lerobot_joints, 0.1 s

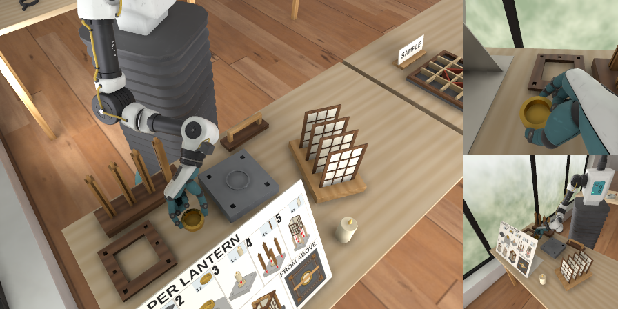R joints -1 21 97 -31 -92 140, 382 -504 70, 51 -39 -77, -60 -80 0, 34, tips 15 13 124, 15 79 125, 6 44 67, -10 40 59, -21 40 54. Torso joints 368. Base. Camera 654 -813 833, -27 55 -79, 92 39 -3
{"j1.pos": -1.0, "j2.pos": 21.1, "j3.pos": 97.0, "j4.pos": -31.2, "j5.pos": -91.8, "j6.pos": 140.4, "grip.pos": 35, "thumb_x.pos": 14.9, "thumb_y.pos": 12.6, "thumb_z.pos": 124.3, "index_x.pos": 14.8, "index_y.pos": 79.4, "index_z.pos": 125.5, "middle_x.pos": 6.1, "middle_y.pos": 43.6, "middle_z.pos": 66.8, "ring_x.pos": -9.5, "ring_y.pos": 39.8, "ring_z.pos": 59.2, "little_x.pos": -21.0, "little_y.pos": 39.5, "little_z.pos": 54.0, "t1.pos": 367.5, "forward.pos": 0.0, "left.pos": 0.0, "turn_left.pos": 0.0}

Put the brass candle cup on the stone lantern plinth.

{"j1.pos": -0.9, "j2.pos": 19.3, "j3.pos": 101.5, "j4.pos": -32.7, "j5.pos": -91.9, "j6.pos": 135.0, "grip.pos": 20, "thumb_x.pos": 16.0, "thumb_y.pos": 27.9, "thumb_z.pos": 122.4, "index_x.pos": 16.3, "index_y.pos": 63.4, "index_z.pos": 123.5, "middle_x.pos": 6.1, "middle_y.pos": 43.6, "middle_z.pos": 64.7, "ring_x.pos": -9.6, "ring_y.pos": 40.8, "ring_z.pos": 56.9, "little_x.pos": -21.0, "little_y.pos": 40.6, "little_z.pos": 52.5, "t1.pos": 367.5, "forward.pos": 0.0, "left.pos": 0.0, "turn_left.pos": 0.0}
